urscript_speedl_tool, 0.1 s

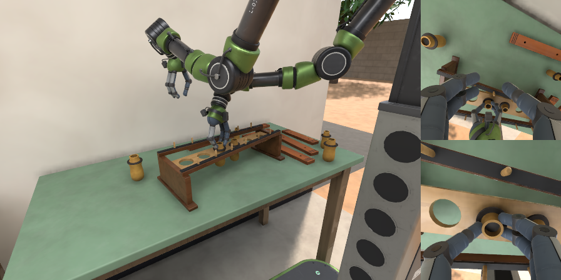R 19 342 796, 2 100 2, 64 -3 77, 21, tips 0 -19 145, 12 19 146, -12 19 147. L -131 163 923, 0 100 0, 67 0 74, 32, tips 0 25 146, 12 -24 147, -12 -24 147. Base. Camera 475, -2 38 93, 100 4 0

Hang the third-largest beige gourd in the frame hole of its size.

speedl(in_tool([0.000, 0.000, 0.000, 0.00, 0.00, 0.00]), a=5) # right
rq_move(243) # right
set_thumb([0.000, 0.000, 0.000]) # right
set_index([0.000, 0.000, 0.000]) # right
set_middle([0.000, 0.000, 0.000]) # right
speedl(in_tool([0.000, 0.000, 0.000, 0.00, 0.00, 0.00]), a=5) # left
rq_move(191) # left
set_thumb([0.000, 0.000, 0.000]) # left
set_index([0.000, 0.000, 0.000]) # left
set_middle([0.000, 0.000, 0.000]) # left
set_base([0.000, 0.000, 0.00])
